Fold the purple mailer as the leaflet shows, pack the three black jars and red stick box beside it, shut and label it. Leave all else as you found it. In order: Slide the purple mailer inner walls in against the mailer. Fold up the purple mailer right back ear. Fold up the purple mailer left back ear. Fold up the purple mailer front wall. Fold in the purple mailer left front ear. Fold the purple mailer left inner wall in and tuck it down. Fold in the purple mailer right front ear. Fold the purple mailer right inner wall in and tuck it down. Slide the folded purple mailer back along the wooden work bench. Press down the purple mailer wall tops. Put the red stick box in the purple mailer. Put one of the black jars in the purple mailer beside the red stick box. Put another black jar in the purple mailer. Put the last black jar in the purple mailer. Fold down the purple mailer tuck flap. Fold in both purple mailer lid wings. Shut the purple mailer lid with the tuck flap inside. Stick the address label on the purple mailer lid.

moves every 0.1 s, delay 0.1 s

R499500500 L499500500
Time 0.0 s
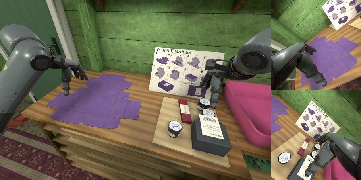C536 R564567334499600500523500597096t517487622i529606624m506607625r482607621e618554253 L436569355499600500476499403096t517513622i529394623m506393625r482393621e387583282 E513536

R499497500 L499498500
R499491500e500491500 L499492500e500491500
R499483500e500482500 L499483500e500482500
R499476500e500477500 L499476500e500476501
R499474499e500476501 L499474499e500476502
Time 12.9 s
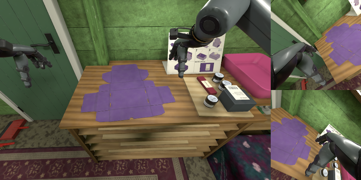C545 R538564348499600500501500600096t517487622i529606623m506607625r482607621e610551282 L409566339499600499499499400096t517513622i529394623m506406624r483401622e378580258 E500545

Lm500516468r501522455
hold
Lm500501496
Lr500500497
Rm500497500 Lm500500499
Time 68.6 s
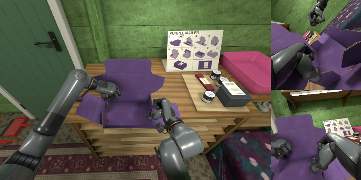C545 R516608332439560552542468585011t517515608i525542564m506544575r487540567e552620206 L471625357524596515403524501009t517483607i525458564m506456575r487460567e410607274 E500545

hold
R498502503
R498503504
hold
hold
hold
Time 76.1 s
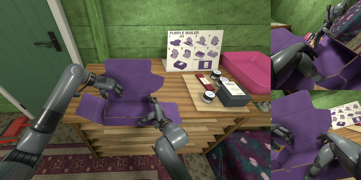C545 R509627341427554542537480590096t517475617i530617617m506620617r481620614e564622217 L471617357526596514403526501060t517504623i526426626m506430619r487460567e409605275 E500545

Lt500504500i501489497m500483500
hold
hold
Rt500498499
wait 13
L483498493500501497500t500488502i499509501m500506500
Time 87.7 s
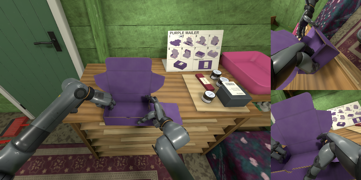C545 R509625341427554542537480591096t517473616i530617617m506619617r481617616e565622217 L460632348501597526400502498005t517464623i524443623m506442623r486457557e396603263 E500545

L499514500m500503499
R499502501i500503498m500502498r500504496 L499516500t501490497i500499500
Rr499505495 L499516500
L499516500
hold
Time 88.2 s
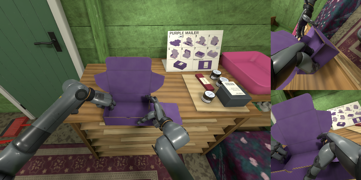C545 R508625341427554542537480591096t517473616i531620615m506621616r481619614e565622218 L460633349501596528400501499006t516465623i524443623m506443623r486456556e396603263 E500545

hold
Ri500499500
Rt500499499i500500499
R500501503
R501501503
hold
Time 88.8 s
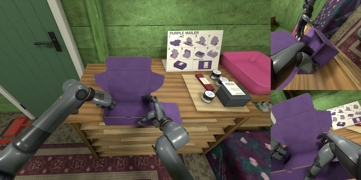C545 R508625341427554542537480591096t517472614i531620614m506621615r481621612e565622218 L460633349501596528400501499006t516465623i525442623m506443623r486457556e396603263 E500545

hold
hold
R500499502499500500500t499500500 L499513500t501495498m500502499
R500497502 L499510500t500501500m500501500r500500501
R500494501 L499508500i500499500m500499500r500500501
R500491499 L499505500t500501500i500498500m500498500r500500501
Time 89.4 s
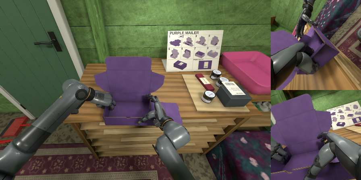C545 R509624341427554542537481591096t517472614i531620614m506621615r481621612e565622218 L461633349501596527400501499007t516466623i525442623m506443623r486457556e396603263 E500545

R500486496 L499503501t500501500i500497500m500497500
R499482494 L499500501t500502500i500496500m500497500
R499479493t501500500 L499498501t500510500i501489501m500490501r500501502
R500480493 L500496501t501515500i502483502m500484501r500502504
R500487495 Lt501518500i502480502m500480501r500503507
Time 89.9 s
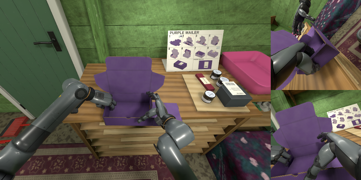C545 R509616338427555541537481591096t516471614i531620614m506621615r481621612e566622217 L461633348501597526400501498017t516470623i525437623m506438623r486457557e396602263 E500545

Lt500519500i502480501m500480501r500502507
Lm500486500r500501506
Li501494500
Lt500503500m500497500r500500502
hold
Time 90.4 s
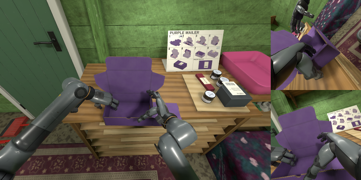C545 R509612337427554541537481591096t517471614i531620614m506621615r481621612e566622217 L461632348501597525400502498066t516494623i527411625m506412624r487460566e396602263 E500545

L500500499r500500501
R501500498
L500500499
L500500499
hold
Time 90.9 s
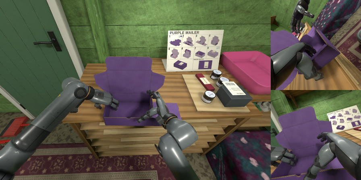C545 R509612336427554541537481591096t517471614i531620614m506621615r481621612e566622216 L461632348501597525400502498067t516495623i527411625m506411625r487460567e396602263 E500545

hold
Ri500500501
Rt500502501i500497503m500499501r500497502
Rt500507504i499494505m500495504r502475505
Rt500512506i499489507m500492506r506433489
Rt500512506i499491506m500492506r506426461
Rt500509504i499493504m500491506r503451452
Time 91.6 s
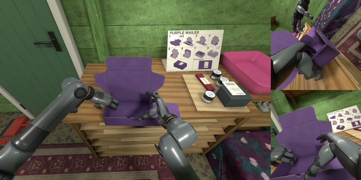C545 R509612336427554541537481591096t517478618i530615619m506617619r484589616e566622216 L461632348501597525400502498067t516495623i527411625m506411625r487460567e396602263 E500545

Ri499494503m500493504
Ri500496502r500498491
Ri500498501r500499496
R503500500499497498500t500504501i500496501m500495500r500500497 L501500500500500502500
R511500500499486494500t499510502i499492501m500490500 L503499500498499505500
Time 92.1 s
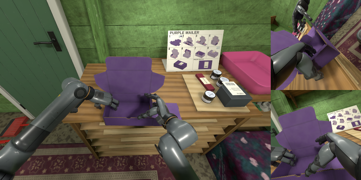C545 R509612336427554541537481591096t517486622i529605624m506607625r487540570e566622216 L461632348501597525400502498067t516495623i527411625m506411625r487460567e396602263 E500545

R519498500499475490500t499511502i499488501m500489500e590469540 L505497501496499508500
R523497501499471489500t500512501i499488500m500488500e600447548 L507497501495499509500
R523496501499471489500t500512500i499489500m500488500e588430548 L506498501495499509500
R519496500499472489500t500510500i499491500m500489500 L504499500496499507500
R518495500499473489500t500503500i500495500m500495500e550419543 L502500500497499506500
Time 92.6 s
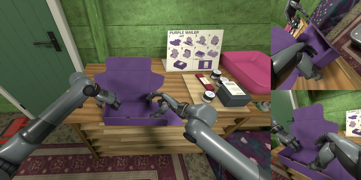C545 R517612335428569506489480597067t517504624i527588625m506589625r487540567e605603234 L462630348486597518401487497067t516495623i527411625m506411625r487460567e397600269 E500545

R519497500499475489500t500501500i500501500m500500499e527441533 L502502500498499504500
R519496500500474489500t500504500i500499500m500499500r500500499e510467526 L502503501498500503500
R516496497502473490500t500502500m500498500r500499500 L501504500
R512496495503473491500r500499500 L501505500499500501500
R509497494505474492500 L500506499
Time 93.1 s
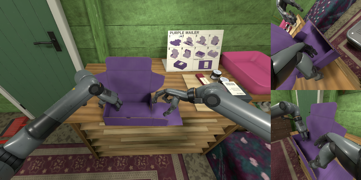C545 R527611332447581476442486580059t517509624i527584625m506585625r487540566e619577251 L463632348480597515402481497067t516495623i527411625m506411625r487460567e399599273 E500545

R507498493507476493500t500503500i500499500m500499500r500501500 L500506500
R505499490511478495500t500508500i500497500m500496500r500501498 L500507500
R501500488514480498500t500499500i500499500m500499500r500501500 L500506500
R496501485518483503500t500498500i500501500m500501500r500500501 L500505499
R491502483521486507500 L500505499
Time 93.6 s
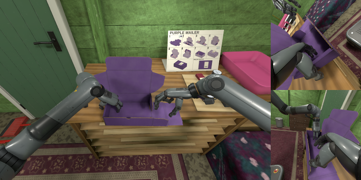C545 R530611328465590474415481550052t517513624i527582625m506582625r487541566e617578256 L463635348480597514402480497067t516495623i527411625m506411625r487460567e400599273 E500545

R488504481523488509500i500501500 L500505500
R487507482523490510500 L500504500
R489512485519492509500 L500503500
R492518489514494507500 L500503500
R495526494508496504500 L500503500
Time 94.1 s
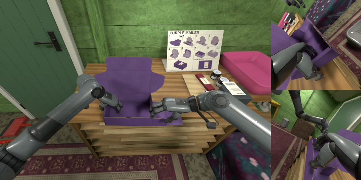C545 R524614320453588504413453516057t517510624i527584625m506584625r487540567e616586244 L463637348480597515402480497067t516495623i527411625m506411625r487460567e400600273 E500545

R498531498 L500503500
R500522500
R500510500
hold
hold
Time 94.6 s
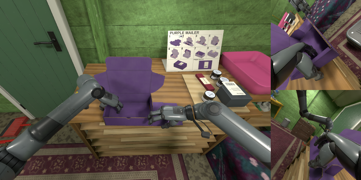C545 R523624319450587507414450512057t517510624i527584625m506584625r487540567e613592240 L464637348481597515402481497067t516495623i527412625m506411625r487460567e400600273 E500545

hold
R500500500 L499505500
L499507500
L499509500
L499510500i500498500
L498511500i500497500
Li500496500
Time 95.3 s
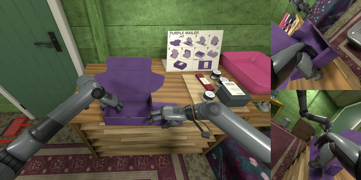C545 R523624319451587507414450512057t517510624i527584625m506584625r487540567e613592241 L464637349482597515402482497066t516495623i527413625m506411625r487460567e400600273 E500545

L497511500i500495500
hold
Li501494500
L498511500
R500501502 Li501494500
R503500512 L498512500i501493500
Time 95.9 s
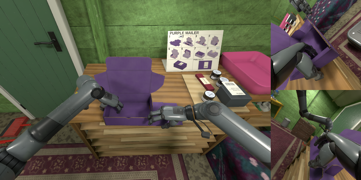C545 R523624319451587507414450512057t517510624i527584625m506584625r487540567e613592241 L464638349483597515402483497066t516495623i527413624m506411625r487460567e400601273 E500545

R507499525e497501517
R505499532e495501524 Li501492500
R500500534
R493499532
R486499529 Li501491500
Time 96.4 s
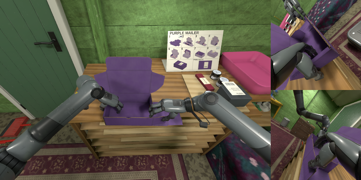C545 R524623330450587506414450512057t518510624i527584625m506584625r487540567e611593250 L464638349483597515401483497066t516495623i527413624m506411625r487460567e400601273 E500545

R479500524t498500499
R473500518t498501499
R470501510 Li501490500
R469501503
R472502496t499502500 Li501489499
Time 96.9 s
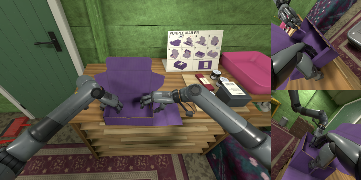C545 R513623341451587506414450512059t517508623i527584625m506584625r487540567e604596263 L464637349483597515401483497066t516495623i527413625m506411625r487460567e400600273 E500545

R475502491
R481502488t500503500
R486502487 L499512500i501489499
R495502493t501503501
R504501504 Li501489499
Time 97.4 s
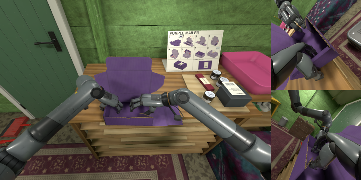C545 R501623335451587507414450512058t515509623i527584625m506584625r487540567e602598264 L464637349483597515401483497067t516495623i527412625m506411625r487460567e400600273 E500545

R514501514 Li501489499
R521501518t501501500
R524497516t502500500 Li501489499
R524492513500499500500t501499500 Li501488499
R516481510500497500500t501498500e506488507
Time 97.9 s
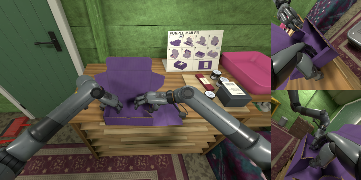C545 R509622340450587507414450512055t516512624i527584625m506584625r487540567e603597264 L464637349483597515401483497067t516495623i527412625m506411625r487460567e400600273 E500545

R508469507500495500500t500498500
R516472502499496499500
R533484495
R550496489499501499500
R559502485499502499500
